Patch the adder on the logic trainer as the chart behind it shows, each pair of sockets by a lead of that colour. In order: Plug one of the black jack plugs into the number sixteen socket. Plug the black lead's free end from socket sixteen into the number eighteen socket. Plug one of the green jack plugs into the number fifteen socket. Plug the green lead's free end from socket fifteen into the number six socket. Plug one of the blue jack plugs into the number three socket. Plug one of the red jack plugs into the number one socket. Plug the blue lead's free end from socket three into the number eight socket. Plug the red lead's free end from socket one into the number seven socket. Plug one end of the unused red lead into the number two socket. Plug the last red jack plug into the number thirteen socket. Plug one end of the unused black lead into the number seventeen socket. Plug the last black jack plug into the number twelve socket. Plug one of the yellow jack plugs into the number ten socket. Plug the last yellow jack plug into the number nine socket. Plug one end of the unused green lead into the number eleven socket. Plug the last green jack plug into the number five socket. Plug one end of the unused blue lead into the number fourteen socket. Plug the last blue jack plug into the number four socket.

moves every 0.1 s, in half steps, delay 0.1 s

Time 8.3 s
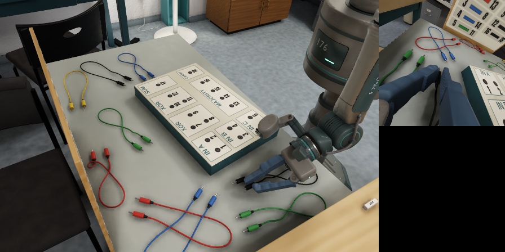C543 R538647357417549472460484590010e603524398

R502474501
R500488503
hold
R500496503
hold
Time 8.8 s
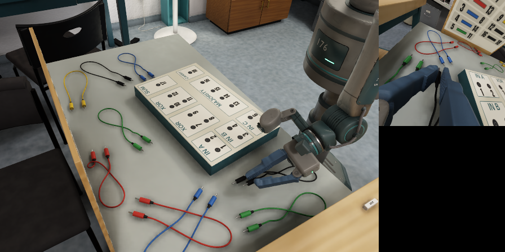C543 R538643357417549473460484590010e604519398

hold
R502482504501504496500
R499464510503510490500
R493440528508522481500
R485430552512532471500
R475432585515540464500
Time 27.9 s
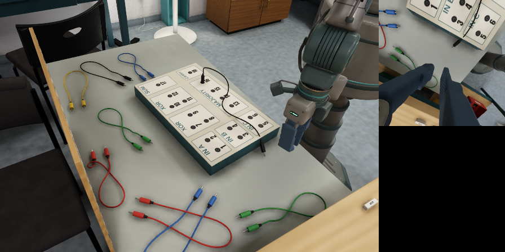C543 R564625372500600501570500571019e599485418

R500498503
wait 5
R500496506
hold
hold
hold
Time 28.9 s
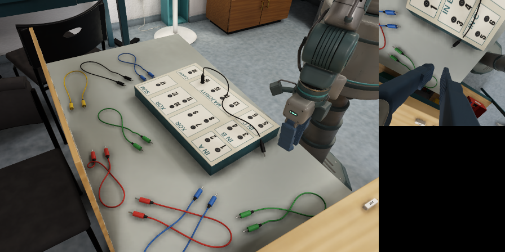C543 R563625372500600501570500571019e599485419

R499484507500500500497
R496472510500504500500
R491472517497520500500
R489484520497538500500
R489496520499554499500
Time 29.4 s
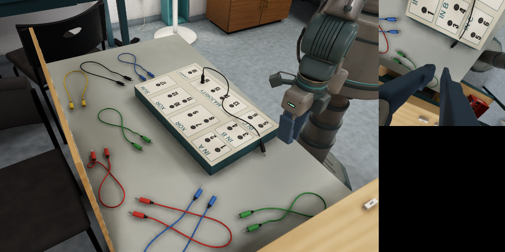C543 R562621374500600500576500565016e599482421

R490500515498562499500
R493504515497566498500
R493506514496566498500
R493508513497566497500
R495510511498566498500
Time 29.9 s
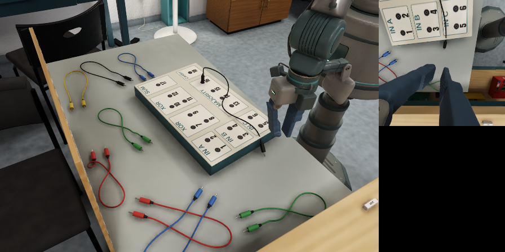C543 R559623378501600497599499516016e596481423

R497512510498568498500
R498514508498568498500
R497514506498566496500
R498514507499566496500
R498514505498566494500
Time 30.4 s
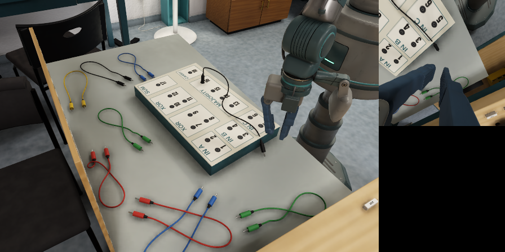C543 R558627379502600495591496459016e594483424

R500514504497566495500
R499516506498566497500
R501516507499566496500
R500516506500566494500
R498514506498566493500
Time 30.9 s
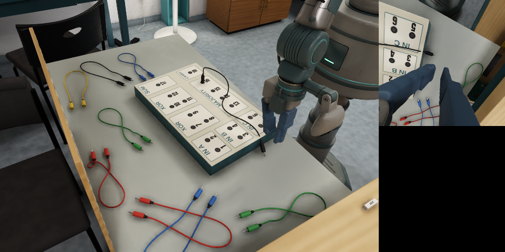C543 R558631380503600492554492416016e592486423

R499514506498566495500
R500514506499566493500
R500514506500566494500
R499514506499566492500
R500514506500566492500
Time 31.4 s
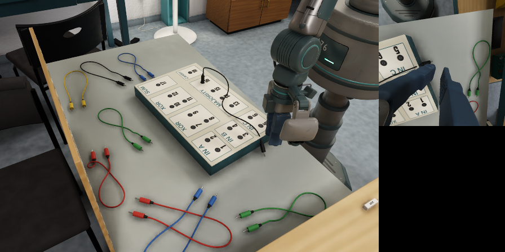C543 R557635381504599490498490401016e589489423

R498514506499566492500
R499514508499566492500
R499514509500566492500
R499512507500566491500
R497512506501566490500
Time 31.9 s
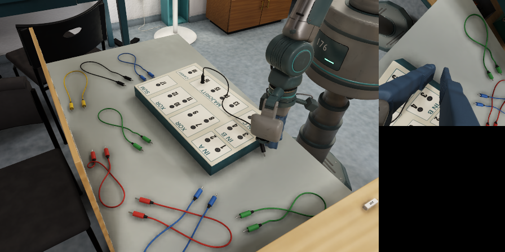C543 R557640382505599487443492418016e587492424

R499514508500566490500
R498514510500564492500
R500514510501556493500
R498514511502542494500
R498518513500524496500
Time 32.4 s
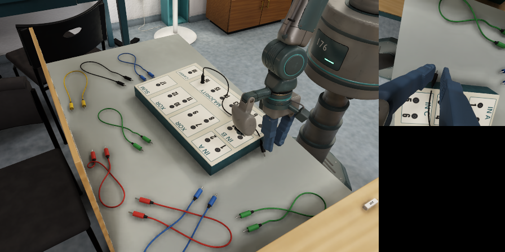C543 R556644384506599485409499459016e584494424

R496520514
hold
hold
hold
R501498503
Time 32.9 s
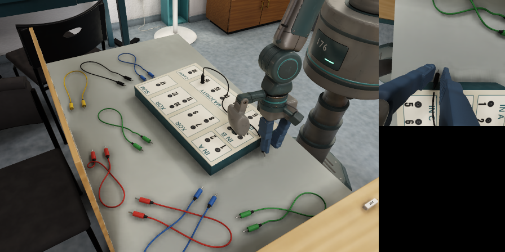C543 R555647386506599484406500465016e582497424

hold
hold
hold
R500504506
R498512512
R494522517
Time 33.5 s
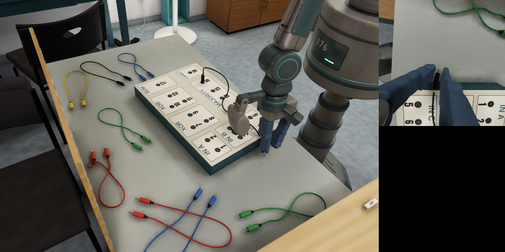C543 R555648386506599484406500465016e582498424

R494524517
R497520514
R498512510
hold
hold
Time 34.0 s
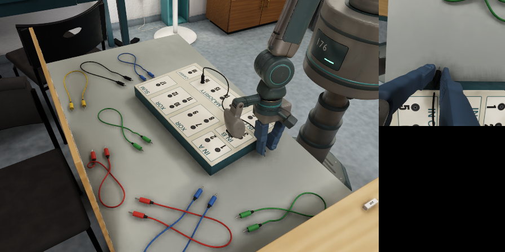C543 R554653389506599484406500465016e579502425

hold
R501498503500500500484
hold
hold
hold
hold
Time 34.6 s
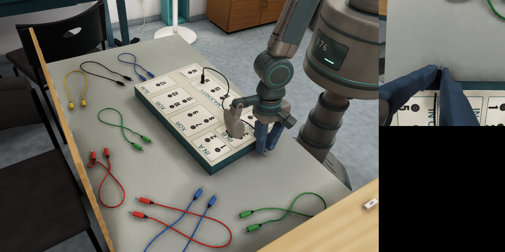C543 R554653389506599484406500465011e579502425

hold
R502496501
R503494499
R506492496
R508490495
R510486491
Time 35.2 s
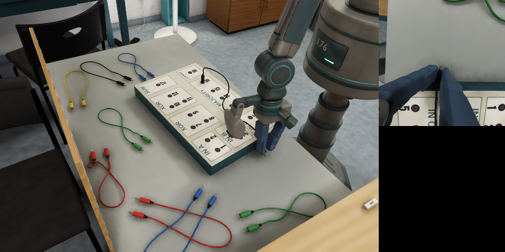C543 R554653388506599484406500465011e579502424

R511480489
R510472491
R509464493
R506462496
R503466499
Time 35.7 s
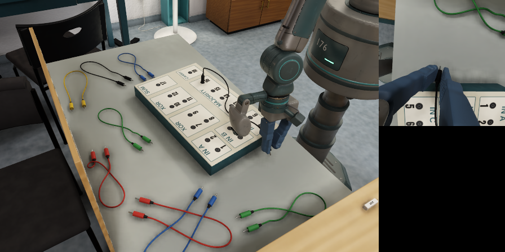C543 R556647386506599484406500465011e582497424

R501476503
hold
hold
hold
R502486501497496501500
R502474501496492500500
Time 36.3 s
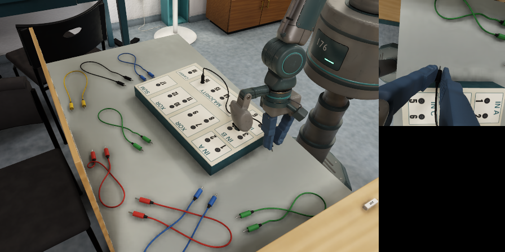C543 R557643386506599484406500465011e584494425

R501454503489482500500
R500440504483474499500
R498424514476464500500
R498418530473458499500
R493428550472456504500
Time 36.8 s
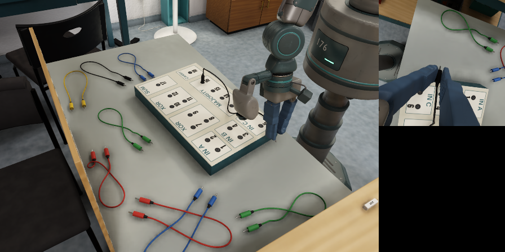C543 R556632386509597475414495449011e585485431

R490448567471456506500
R487468584471456509500
R483480593473456512500
R482486603471452518500
R481490612472450523500
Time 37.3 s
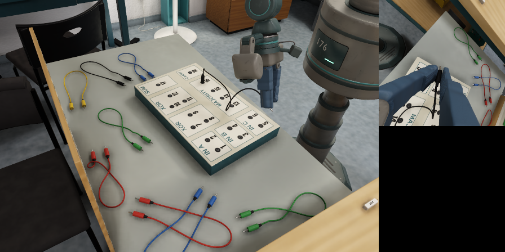C543 R553620403515589457439474425011e580476450

R476492622472448529500
R476494626474448533500
R474494630477448539500
R473494631482450545500
R466494627486452549500
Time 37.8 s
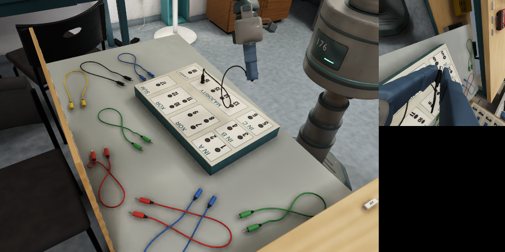C543 R546618433515581444485445418010e571477475

R455496622491456552500
R436500610497458554500
R416502597502460558500
R399506577508462559500
R387508563512464560500
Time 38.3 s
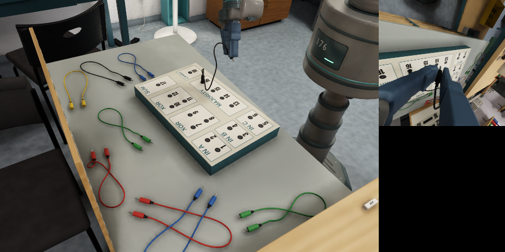C543 R533618463500580440541446427010e569478497

R385516552516466560500
R391526546519470559500
R421544532520476551500
R455558519518482540500
R483568505514488526500
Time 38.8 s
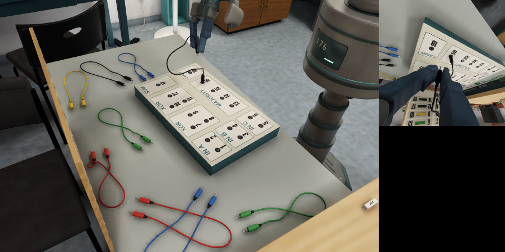C543 R508623476479582447576480438010e565486502

R494566499
R499552496504498505500
R500532497
hold
hold
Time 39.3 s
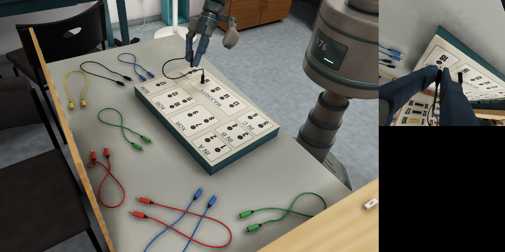C543 R504638478470582451582497443010e559496503

hold
R503498498
hold
hold
hold
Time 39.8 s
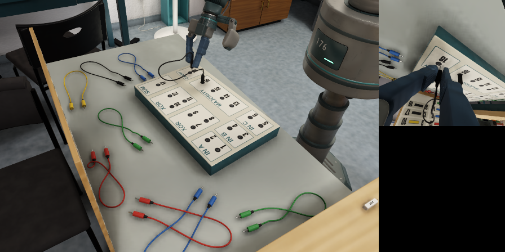C543 R504639477470582452582497443010e559497503

hold
hold
R503496498
hold
hold
R503498498
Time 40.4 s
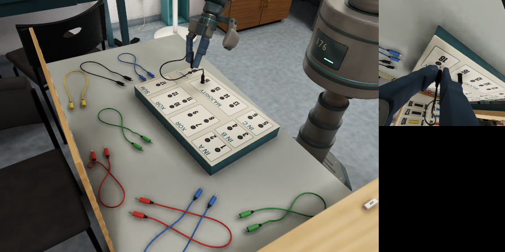C543 R504639477470582452582497443010e559497503

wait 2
R502498499
R498500501
R496502501
R496502501500500503500
R497502500
R500502500
